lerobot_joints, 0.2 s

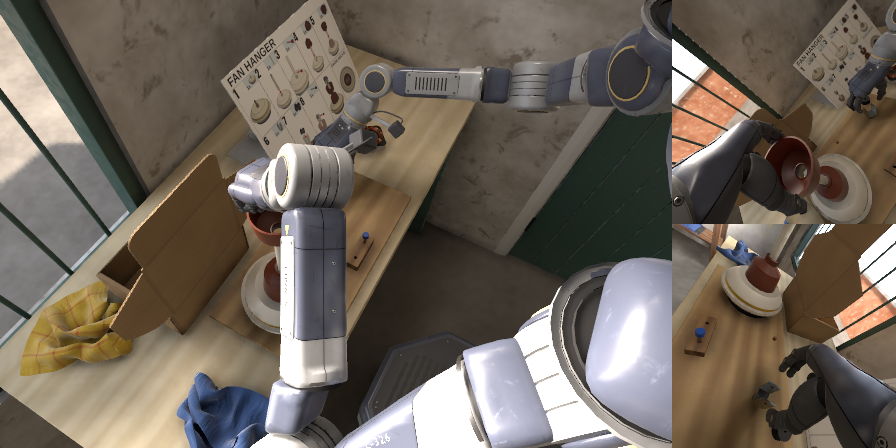R joints 50 46 -79 64 79 -58 -63, 525 -189 103, 0 0 -100, 43 90 0, 56, tips 15 12 124, 24 82 125, 6 83 125, -10 40 67, -21 39 59. L joints 38 57 -67 112 41 -90 34, 479 94 345, 0 0 -100, -94 35 0, 82, tips 15 3 125, 24 -94 126, 6 -93 126, -10 -43 56, -22 -42 51. Torso joints 703. Base. Camera 229 390 910, 24 -48 -84, -87 -48 3
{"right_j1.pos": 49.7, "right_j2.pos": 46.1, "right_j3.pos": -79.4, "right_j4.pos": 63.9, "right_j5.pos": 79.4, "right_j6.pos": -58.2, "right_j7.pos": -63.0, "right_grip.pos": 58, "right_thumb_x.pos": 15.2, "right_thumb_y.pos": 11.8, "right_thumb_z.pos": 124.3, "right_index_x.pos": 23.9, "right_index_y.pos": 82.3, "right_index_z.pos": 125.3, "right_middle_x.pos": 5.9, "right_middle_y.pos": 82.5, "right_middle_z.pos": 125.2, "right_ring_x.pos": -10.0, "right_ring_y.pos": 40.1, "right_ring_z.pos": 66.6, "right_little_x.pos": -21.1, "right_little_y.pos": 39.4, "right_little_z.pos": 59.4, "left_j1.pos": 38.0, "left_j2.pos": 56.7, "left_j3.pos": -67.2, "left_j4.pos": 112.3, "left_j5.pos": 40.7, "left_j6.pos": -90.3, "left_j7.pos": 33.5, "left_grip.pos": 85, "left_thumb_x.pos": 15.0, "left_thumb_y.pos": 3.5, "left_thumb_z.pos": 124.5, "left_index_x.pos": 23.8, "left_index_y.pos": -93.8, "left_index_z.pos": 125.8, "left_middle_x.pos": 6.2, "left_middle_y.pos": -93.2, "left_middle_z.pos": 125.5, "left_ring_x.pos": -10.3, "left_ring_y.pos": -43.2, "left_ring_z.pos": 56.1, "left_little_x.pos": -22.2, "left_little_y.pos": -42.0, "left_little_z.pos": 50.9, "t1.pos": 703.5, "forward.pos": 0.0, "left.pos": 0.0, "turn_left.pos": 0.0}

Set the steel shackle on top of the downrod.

{"right_j1.pos": 49.5, "right_j2.pos": 46.4, "right_j3.pos": -80.5, "right_j4.pos": 63.0, "right_j5.pos": 80.5, "right_j6.pos": -57.2, "right_j7.pos": -63.5, "right_grip.pos": 51, "right_thumb_x.pos": 15.2, "right_thumb_y.pos": 16.8, "right_thumb_z.pos": 124.3, "right_index_x.pos": 23.9, "right_index_y.pos": 77.3, "right_index_z.pos": 125.3, "right_middle_x.pos": 5.9, "right_middle_y.pos": 77.6, "right_middle_z.pos": 125.2, "right_ring_x.pos": -10.3, "right_ring_y.pos": 40.6, "right_ring_z.pos": 65.9, "right_little_x.pos": -21.4, "right_little_y.pos": 39.3, "right_little_z.pos": 58.7, "left_j1.pos": 38.2, "left_j2.pos": 56.5, "left_j3.pos": -67.4, "left_j4.pos": 112.3, "left_j5.pos": 40.6, "left_j6.pos": -90.0, "left_j7.pos": 33.4, "left_grip.pos": 70, "left_thumb_x.pos": 15.0, "left_thumb_y.pos": -14.5, "left_thumb_z.pos": 126.5, "left_index_x.pos": 22.8, "left_index_y.pos": -84.8, "left_index_z.pos": 126.8, "left_middle_x.pos": 6.2, "left_middle_y.pos": -84.2, "left_middle_z.pos": 125.5, "left_ring_x.pos": -10.4, "left_ring_y.pos": -43.4, "left_ring_z.pos": 56.0, "left_little_x.pos": -21.6, "left_little_y.pos": -41.6, "left_little_z.pos": 51.1, "t1.pos": 703.4, "forward.pos": 0.0, "left.pos": 0.0, "turn_left.pos": 0.0}
